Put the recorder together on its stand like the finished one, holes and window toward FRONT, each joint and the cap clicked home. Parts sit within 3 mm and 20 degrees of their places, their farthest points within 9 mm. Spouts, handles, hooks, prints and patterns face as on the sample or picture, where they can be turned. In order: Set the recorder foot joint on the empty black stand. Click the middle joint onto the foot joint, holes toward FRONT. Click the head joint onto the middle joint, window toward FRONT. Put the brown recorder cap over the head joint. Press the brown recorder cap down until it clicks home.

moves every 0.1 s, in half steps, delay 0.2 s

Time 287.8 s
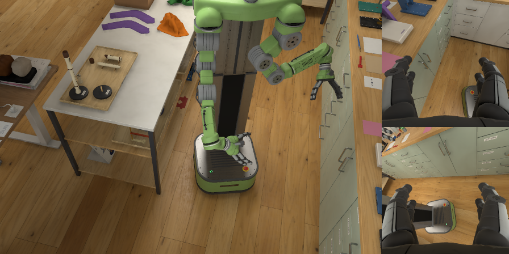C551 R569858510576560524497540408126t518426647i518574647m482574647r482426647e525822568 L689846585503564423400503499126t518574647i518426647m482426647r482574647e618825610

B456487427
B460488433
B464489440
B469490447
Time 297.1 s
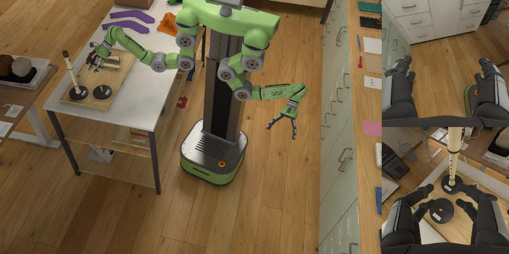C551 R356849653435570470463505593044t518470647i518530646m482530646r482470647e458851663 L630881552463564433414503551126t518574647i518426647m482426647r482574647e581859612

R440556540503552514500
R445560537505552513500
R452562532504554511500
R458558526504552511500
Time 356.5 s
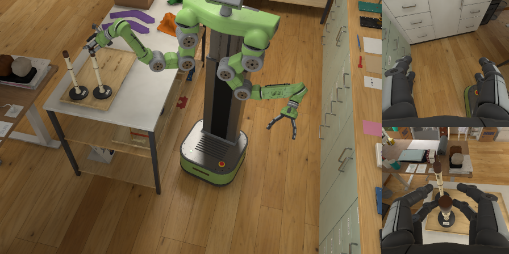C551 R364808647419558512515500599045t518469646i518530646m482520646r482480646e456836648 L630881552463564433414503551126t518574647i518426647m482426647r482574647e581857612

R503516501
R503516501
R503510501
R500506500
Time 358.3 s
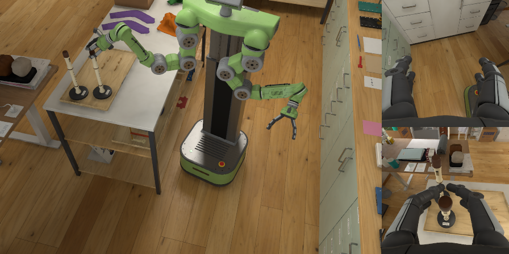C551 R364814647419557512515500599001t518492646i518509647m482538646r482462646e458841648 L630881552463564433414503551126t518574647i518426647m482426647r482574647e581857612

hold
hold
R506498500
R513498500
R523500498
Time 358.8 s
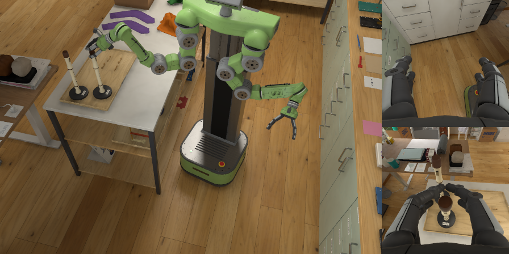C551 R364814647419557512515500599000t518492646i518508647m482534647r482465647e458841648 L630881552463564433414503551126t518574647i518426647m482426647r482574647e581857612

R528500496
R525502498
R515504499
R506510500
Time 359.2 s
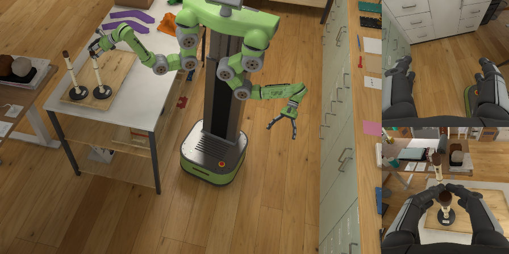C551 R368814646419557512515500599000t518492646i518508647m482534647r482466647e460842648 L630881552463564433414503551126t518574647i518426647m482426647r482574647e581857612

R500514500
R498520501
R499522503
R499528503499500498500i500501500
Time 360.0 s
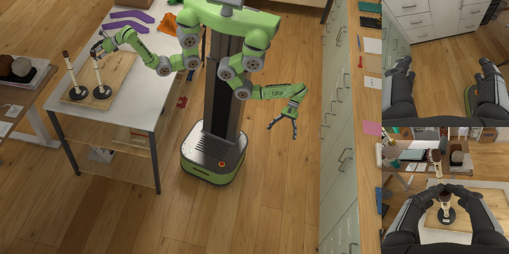C551 R370817646417555512515501599000t519492646i518507646m482534647r482466647e464846649 L631881552462564433414503551126t518574647i518426647m482426647r482574647e581857612

R490530501t498499501i500505504
R492522501
R492510501
R494500500
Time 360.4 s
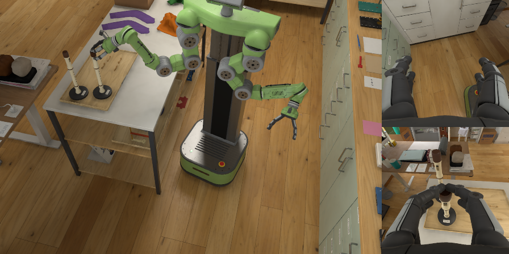C551 R370816646417554512515501599000t519493647i518508646m482534647r482466647e464846649 L631881552462564433414503551126t518574647i518426647m482426647r482574647e581857612

R494492502t500499499i500500499
R494486502t501498499
R492484503i500498497
R486488503i500500499
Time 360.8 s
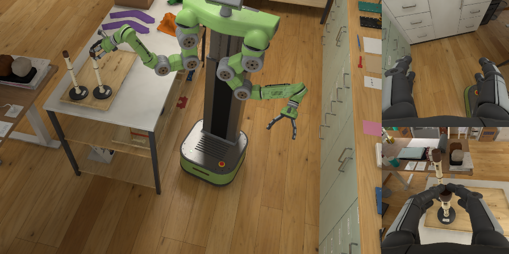C551 R369816646419557512515500599001t518492647i518509648m482534647r482466647e462844649 L630881552463564433414503551126t518574647i518426647m482426647r482574647e581857612

R480494505t500501500
R482498504i500500501
R489500504i500500501
hold
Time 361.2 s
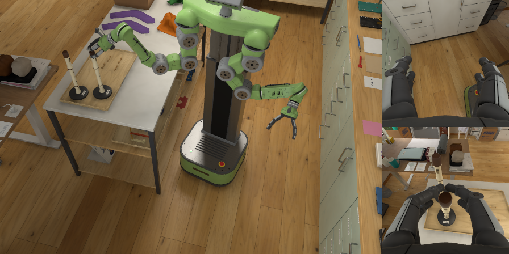C551 R366814647419558512515500599000t519492646i518508646m482534647r482466647e459841648 L630881552463564433414503551126t518574647i518426647m482426647r482574647e581857612

R501498502
hold
hold
hold
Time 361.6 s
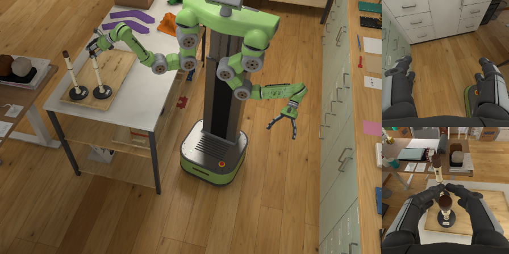C551 R364814647419557512515500599000t519492646i518508647m482534647r482466647e459841649 L630881552463564433414503551126t518574647i518426647m482426647r482574647e581857612

Rt500477501i500515500m500483501r500518500
Rm500475494r500524495
Rt500481500i500515500m500475493r500525493
Ri500514500m500475490r500525490
Rm500475489r500525489
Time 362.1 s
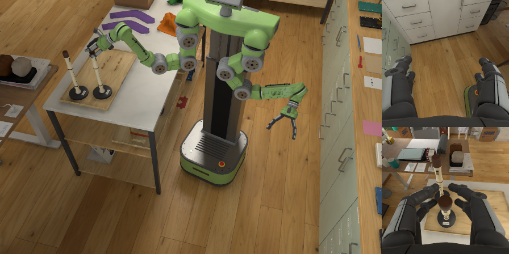C551 R364814647419557512515500599026t519476647i518517647m482522647r482478647e459841649 L630881552463564433414503551126t518574647i518426647m482426647r482574647e581857612

hold
hold
hold
hold
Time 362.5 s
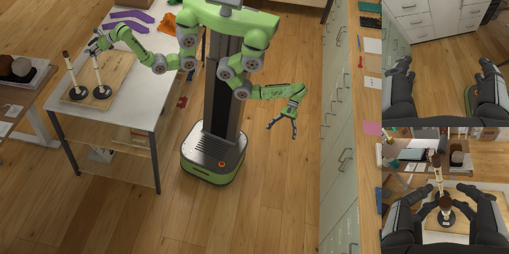C551 R364814647419557512515500599045t519469647i518530647m482520645r482480645e459841649 L630881552463564433414503551126t518574647i518426647m482426647r482574647e581857612

R503496501
R503492501
R503486501
R503484501
R503486501
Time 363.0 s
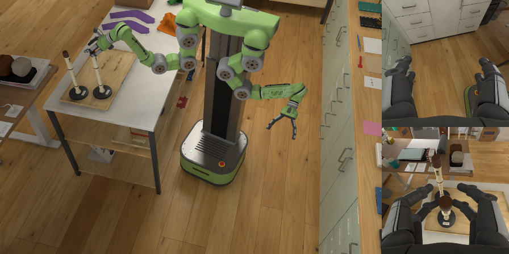C551 R364813647419557512515500599046t519469647i518531647m482520645r482480645e458840649 L630881552463564433414503551126t518574647i518426647m482426647r482574647e581857612

R503490501
hold
hold
hold
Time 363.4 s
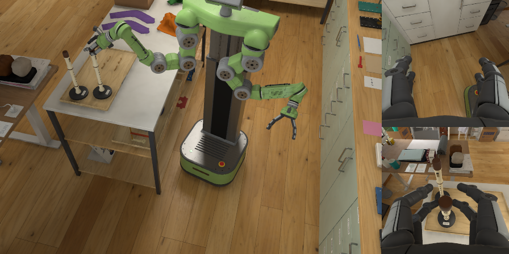C551 R364811647419557512515500599046t519469647i518531647m482520645r482480645e457839648 L630881552463564433414503551126t518574647i518426647m482426647r482574647e581857612

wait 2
R503510501
R503520501
R503520501
R503510501
hold
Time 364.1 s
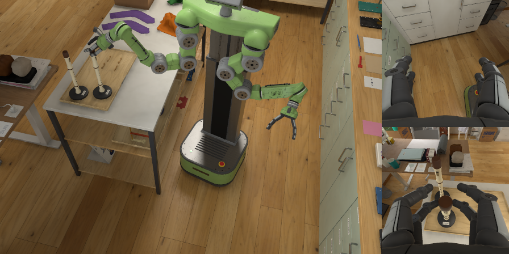C551 R364813647419557512515500599046t519469647i518531647m482520645r482480645e458840649 L630881552463564433414503551126t518574647i518426647m482426647r482574647e581857612

hold
hold
R500504500m500481493r500519493
Rm500493498r500507498
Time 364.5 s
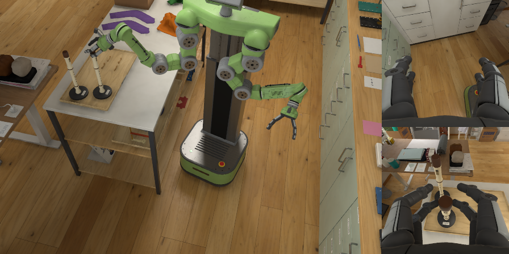C551 R365814647419557512515500599046t519469647i518531647m482520645r482480645e459841649 L630881552463564433414503551126t518574647i518426647m482426647r482574647e581857612

Rm500501500r500499500
Rt500498500i500502500m500501500r500499500
Rt500497500i500503500m500502500r500499500
Rt500496500i500504500m500502500r500498500
Ri500504500m500503500r500497500
Rt500499500i500501500
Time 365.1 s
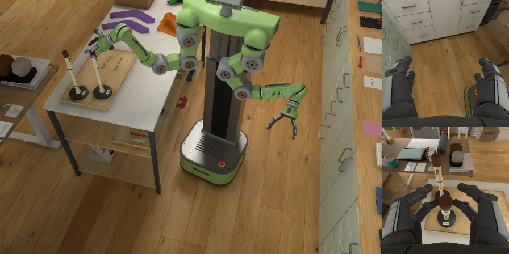C551 R365815647419557512515500599049t519468647i518532647m482523646r482477646e459841649 L630881552463564433414503551126t518574647i518426647m482426647r482574647e581857612

Rt500501500i500499500m500508500r500492500
Rm500508501r500492501
hold
hold
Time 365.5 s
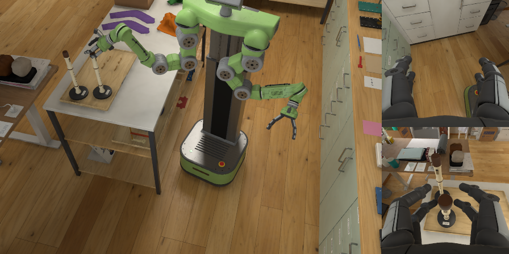C551 R364815647419557512515500599053t519465647i518535647m482526646r482474646e459841649 L630881552463564433414503551126t518574647i518426647m482426647r482574647e581857612

Rm500502500r500498500
hold
Rm500501500
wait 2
R508494499t500495500i500505500m500506500r500494500
R516488498t500491500i500509500m500510500r500490500
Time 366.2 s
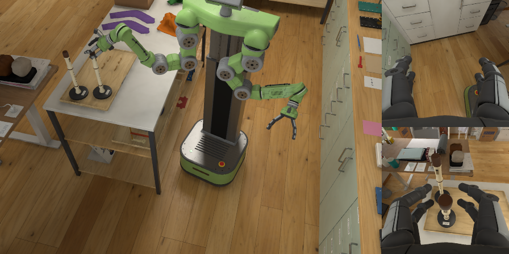C551 R364815647419557512515500599052t519466647i518534647m482533646r482467647e459841649 L630881552463564433414503551126t518574647i518426647m482426647r482574647e581857612

R536480489r500491500e508498493 Le500498500
R556474478e518494485
R571470466m500502500e527492480
R576472462e531492478
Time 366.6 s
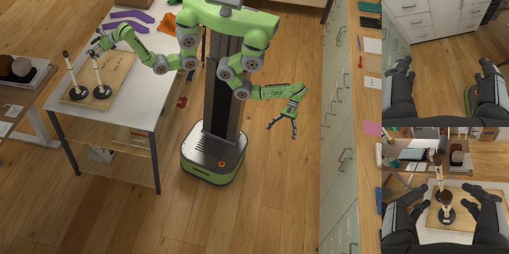C551 R369812645419557512514500599067t519458647i518541647m482542646r482458647e460841648 L630881552463564433414503551126t518574647i518426647m482426647r482574647e581857612

R564478466
R549482476
R529490487
R513494495e502496493
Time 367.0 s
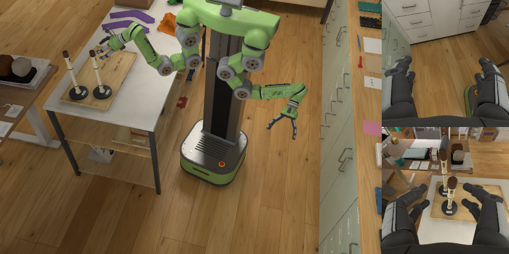C551 R383807638419557512515500599069t519457647i518542647m482543646r482457647e466840644 L630881552463564433414503551126t518574647i518426647m482426647r482574647e581857612

R504498499e496500495
Re497500497
hold
hold
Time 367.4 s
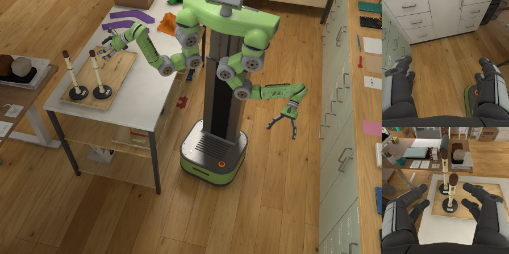C551 R386806636419557512515500599069t519457647i518542647m482543646r482457647e467839643 L630881552463564433414503551126t518574647i518426647m482426647r482574647e581857612

hold
hold
hold
hold
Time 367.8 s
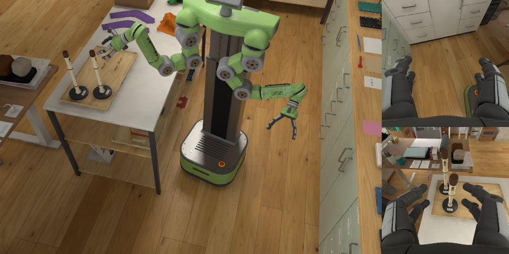C551 R386806636419557512515500599069t519457647i518542647m482543646r482457647e467839643 L630881552463564433414503551126t518574647i518426647m482426647r482574647e581857612

hold
hold
hold
hold
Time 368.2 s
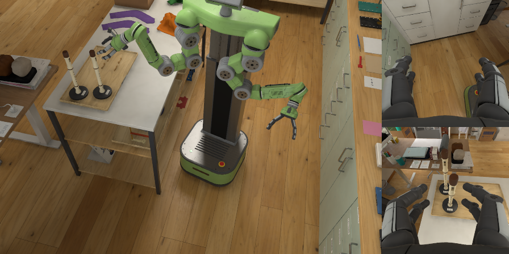C551 R386806636419557512515500599069t519457647i518542647m482543646r482457647e467839643 L630881552463564433414503551126t518574647i518426647m482426647r482574647e581857612

done
